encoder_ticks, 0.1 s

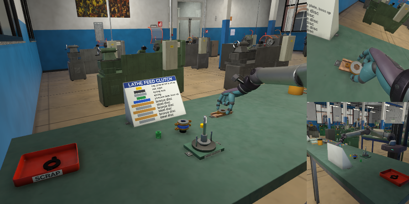R joints 61 79 58 40 -24 49 -24, 665 -407 27, 9 31 -95, 98 -21 2, 38, tips 15 11 125, 15 83 126, 6 44 74, -10 40 66, -22 39 59. Torso joints 681. Base. Camera 73 385 395, 80 -50 -32, -54 -84 -3
2742,2946,2704,2502,1771,2601,1770,38,15,11,125,15,83,126,6,44,74,-10,40,66,-22,39,59,681,0,0,2048

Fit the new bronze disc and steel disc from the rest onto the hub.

2743,2948,2703,2505,1770,2597,1768,38,15,10,125,15,83,126,6,44,75,-10,40,66,-21,40,59,681,0,0,2048
